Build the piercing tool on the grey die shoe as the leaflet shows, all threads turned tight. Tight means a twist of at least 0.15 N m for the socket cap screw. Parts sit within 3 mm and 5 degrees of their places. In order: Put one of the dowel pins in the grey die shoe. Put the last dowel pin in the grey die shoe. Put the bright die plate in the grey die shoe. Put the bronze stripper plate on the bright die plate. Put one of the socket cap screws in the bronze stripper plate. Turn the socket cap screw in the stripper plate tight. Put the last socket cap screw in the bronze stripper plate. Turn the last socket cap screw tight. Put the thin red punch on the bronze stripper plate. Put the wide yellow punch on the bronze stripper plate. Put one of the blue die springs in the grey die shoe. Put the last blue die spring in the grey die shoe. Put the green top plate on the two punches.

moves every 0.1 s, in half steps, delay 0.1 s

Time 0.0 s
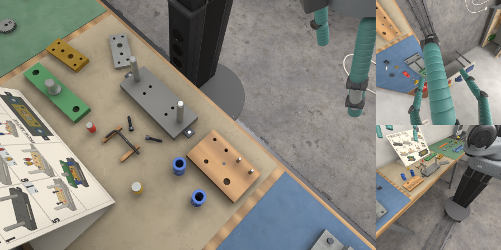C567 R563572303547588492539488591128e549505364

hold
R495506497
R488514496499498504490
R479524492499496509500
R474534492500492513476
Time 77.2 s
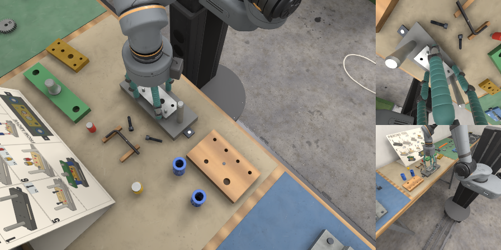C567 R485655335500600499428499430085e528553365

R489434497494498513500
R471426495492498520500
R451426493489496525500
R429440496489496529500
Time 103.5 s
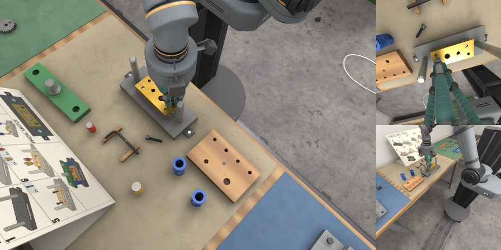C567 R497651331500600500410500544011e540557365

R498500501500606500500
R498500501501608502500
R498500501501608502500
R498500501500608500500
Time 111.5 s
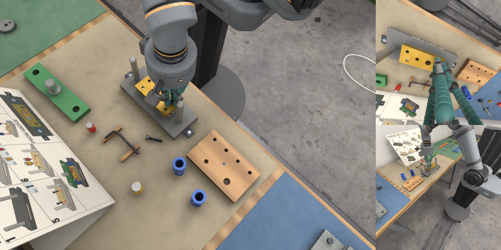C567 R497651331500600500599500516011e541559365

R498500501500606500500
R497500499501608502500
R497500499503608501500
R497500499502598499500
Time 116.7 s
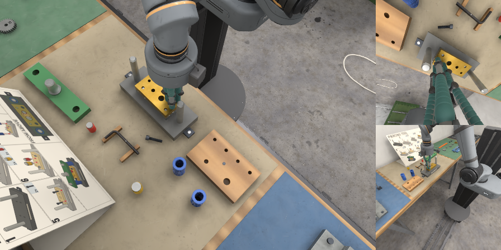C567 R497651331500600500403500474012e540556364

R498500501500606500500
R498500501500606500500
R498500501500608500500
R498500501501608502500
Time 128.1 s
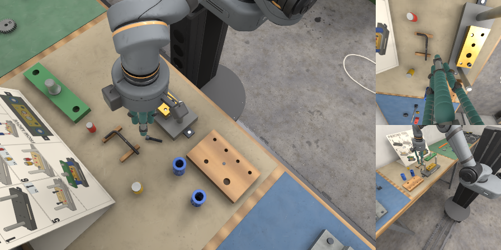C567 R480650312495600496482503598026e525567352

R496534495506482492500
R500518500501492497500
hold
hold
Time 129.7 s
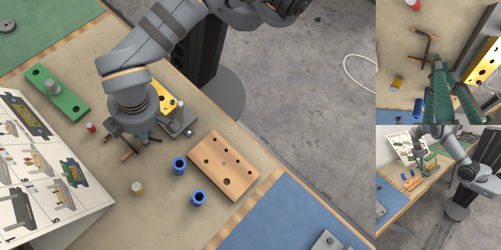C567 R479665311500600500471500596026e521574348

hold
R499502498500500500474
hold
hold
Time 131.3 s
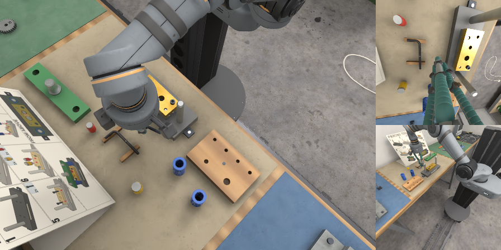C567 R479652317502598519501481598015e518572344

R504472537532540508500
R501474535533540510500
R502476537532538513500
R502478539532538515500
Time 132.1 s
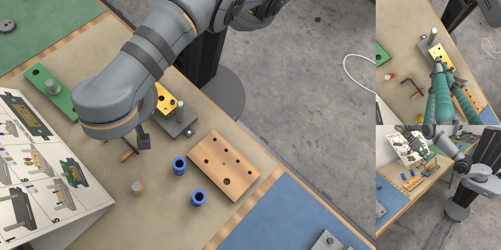C567 R481641333506580559558449563015e511577336

R504482545533530523500
R506484549533530525500
R504488551532528527500
R504498551530524526500
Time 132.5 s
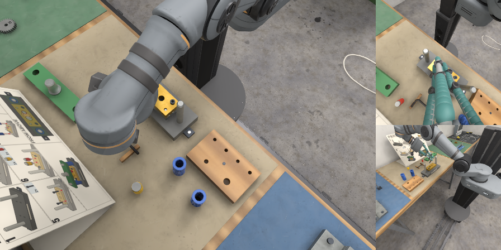C567 R481637343508565575580451535015e509579335

R505510547526518521500
R501520529517512513500
R501524510509506508500
R501516502
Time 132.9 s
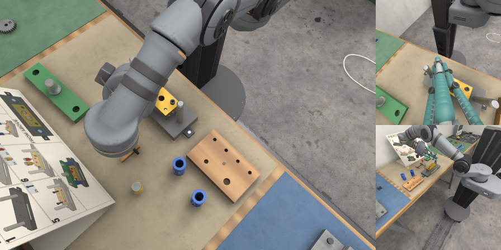C567 R482640351510554584589458517015e508583334

hold
hold
hold
R499504498
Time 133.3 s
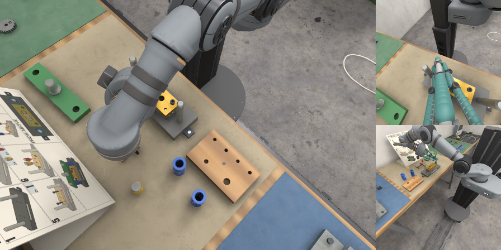C567 R482641351509553584590459516015e509584334

R499506498
R497508499
R497510499
R499510498
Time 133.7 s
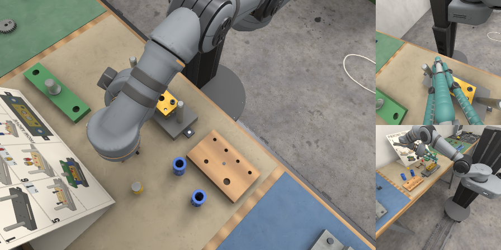C567 R482643351509553584590459516015e508585333

R501508497
hold
R500502500
hold
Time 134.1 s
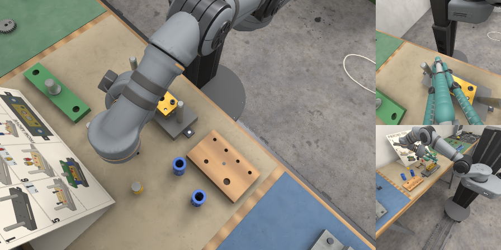C567 R482644351509553584590459516015e508586333

hold
R499500498496500501508
R499500496490500501500
R498498494486500503500
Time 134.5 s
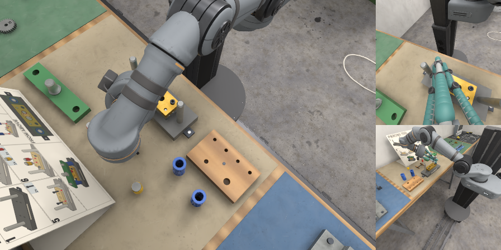C567 R482644351509555583590459517016e509585334

R498498494486500503500
R498500494484500501500
R499502496480500502500
R499502496476500504500
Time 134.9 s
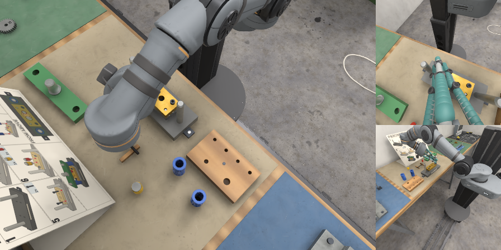C567 R481644350509565576590463522016e512581337

R501504496474500504500e528484529
R500504494474500504500
R500506494472500505500
R498508494470500504500
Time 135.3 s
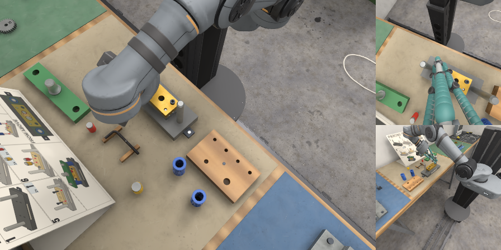C567 R481645349507578562591470528016e518577344

R498508494470500504500
R498510494468498504500
R500512494468498504500
R500512494465500503500
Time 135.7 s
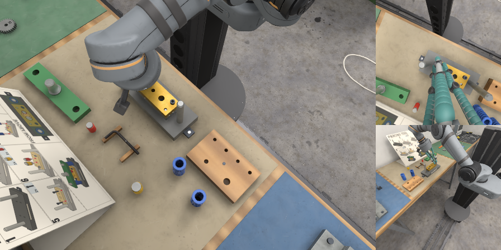C567 R481647348504591542592480535016e525572354

R497514492465500503500
R497514491467500502500
R497516491470500504510
R496518489470500504500
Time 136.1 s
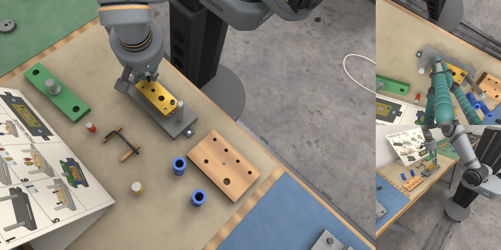C567 R482649348502599517592492538016e530569366

R497514492470500504500
R500504500482500502500
hold
R499500498500500500492
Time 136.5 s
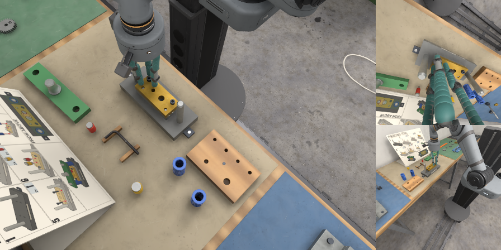C567 R481651347500600500592500539026e533568373

hold
hold
hold
hold
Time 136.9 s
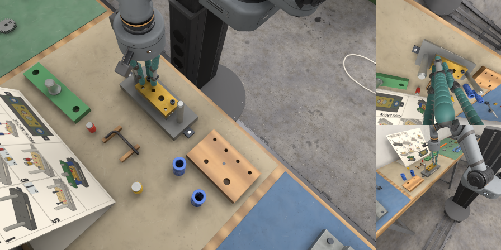C567 R481651347500600500592500539018e533567373

R502502499500504500482
R503502503500508500500
R503502501500512500500
R503502501500522500500
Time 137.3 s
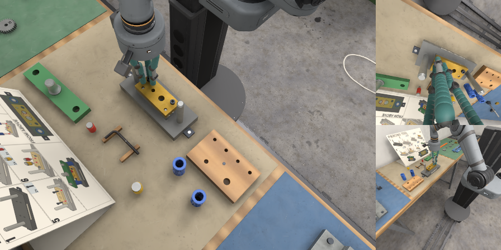C567 R481651347500600500594500535014e533567373

R502502499500552500500
R502502499502584499500
R500502500502598499500
R500502500500600500500e499510503
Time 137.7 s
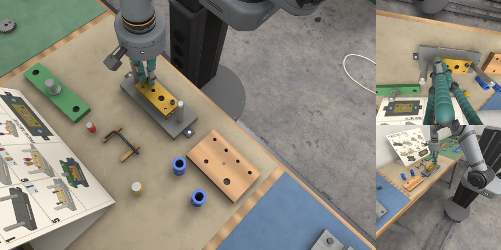C567 R481651347500600500599500489012e533568373

R500502500500600500500
R500502500500600500500
R499502498502600499500
R499502498502594499500
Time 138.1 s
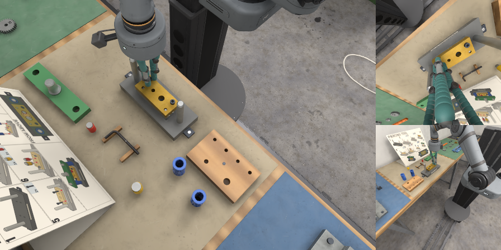C567 R482651347500600500565500424012e533569373

R499502498500566500500
R500502500500534500500
R499502498500520500500
R499502498500516500500
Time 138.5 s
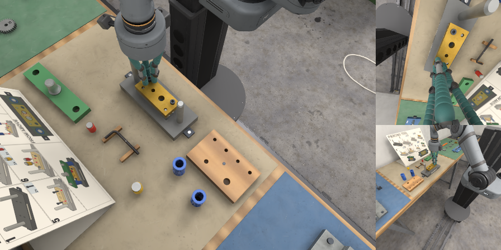C567 R482651347500600500528500404012e533569373

R499502498500516500500
R499502498500516500500e499514503
R497500499500516500500e497552511
R497502499500516500500e494582515
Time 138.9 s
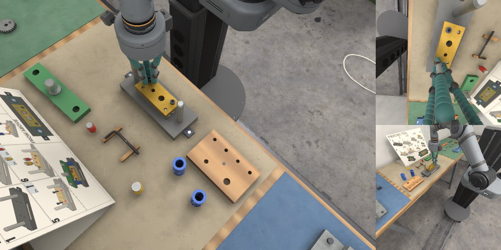C567 R482651347500600500515500401012e533574374

R497502499501516502500e496584512
R497502499501516502500e494570506
R497502499498516501500e489556504
R499502498498514501500e492544503
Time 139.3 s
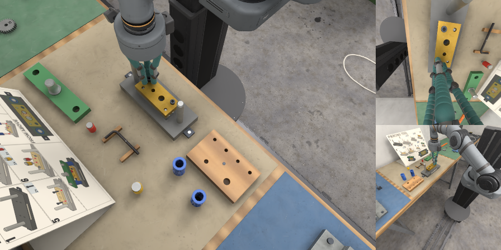C567 R482651347500600501502501400012e531589376

R499502498501508502500
hold
hold
R500502500500504500510e498518501
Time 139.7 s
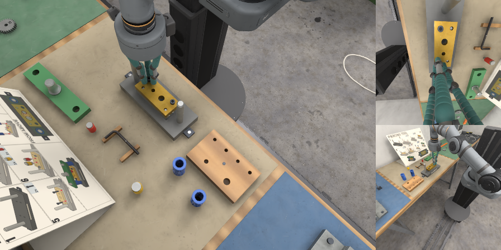C567 R482651347500600500497500400012e531592376

R499502498500506500507e497520499
R499500498500496500500e497508497
R500498500500480500500
R498498501498448501500
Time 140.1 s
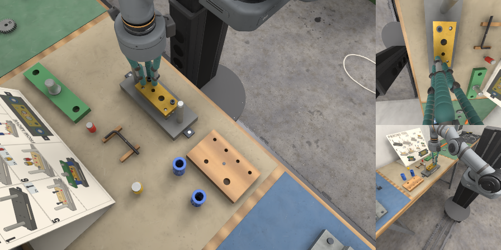C567 R482651347500600500498500400019e530594375

R499500503498416501500
R501500502500400500500
R502498499500398500500
R499500498500398500500
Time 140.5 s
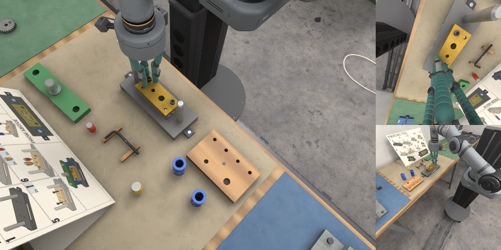C567 R482651347500600500557500418019e531589376

R498500501498398501500e501490502
R500500500498398501500
R500500500498398501500
R500500500500398500500
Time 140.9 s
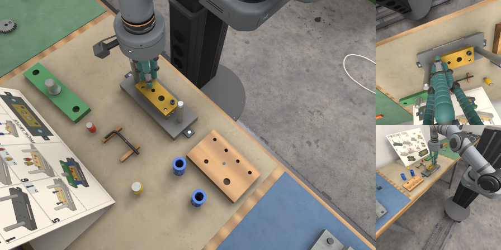C567 R482651347500600500598500481019e532586376

R500500500500398500500
R500500500500398500500
R500498500498398501500e503490501
R500498500498398501500
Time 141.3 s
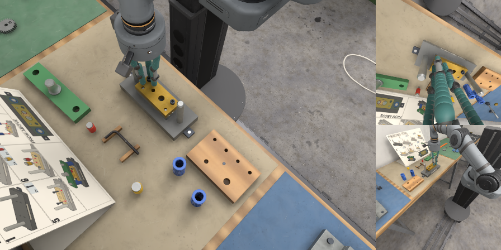C567 R481651347500600500583500555019e532582376

R500500500500398500500
R500500500500398500500
R500500500500398500500
R500500500498398501500e501496502
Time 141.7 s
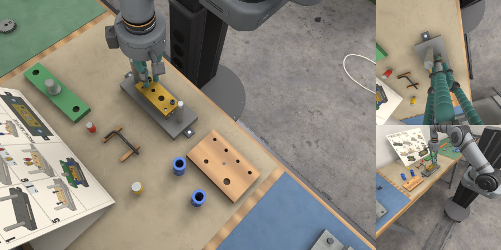C567 R481651347500600500521500598019e533579376

R500500500499398498500
R500500500500398500500
R499500498500398500500
R500500500500398500500
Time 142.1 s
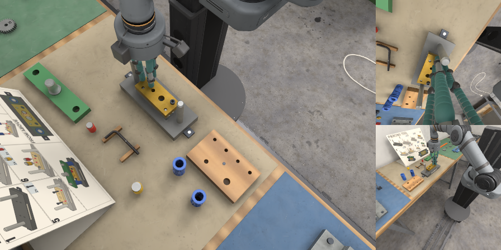C567 R481651347500600500447500585019e533577375

R498500501500398500500e499496498
R500500500500400500500
R501500502500400500497
R501500502499398498500
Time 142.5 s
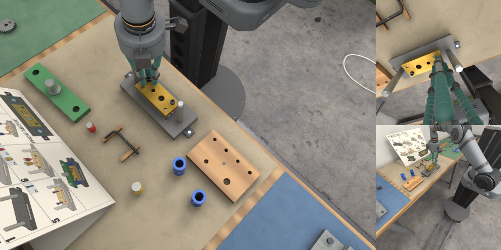C567 R481651347500600500403500524019e533576375

R502500499499404498481
R499500498500444500500
R500500500500488500500e501508502
R500500500500510500500
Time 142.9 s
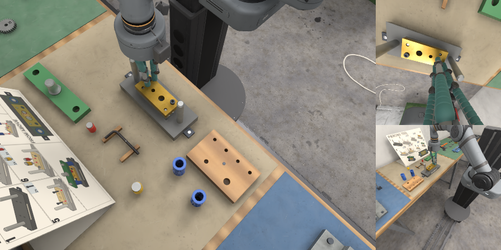C567 R482651347500600500404500471012e533575375

R500502500500524500500
R500502500500558500500
R500502500500590500500
R500502500500606500500
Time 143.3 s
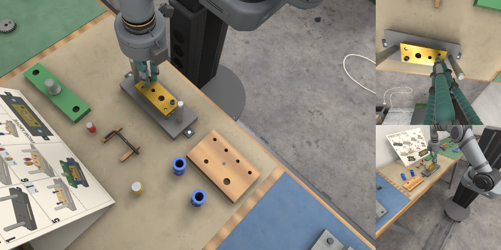C567 R482651347500600500400500503011e533576375

R500502500502608499500e498514501
R500500500502608499500
R500500500500610500500
R500500500500610500500
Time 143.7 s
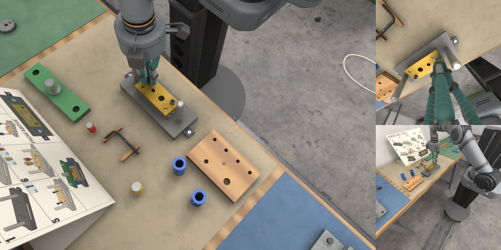C567 R482651347500600500434500575011e533578375

R500500500500608500500e496512501
R500500500500608500500
R500500500503610501500
R500500500502610499500e498516501
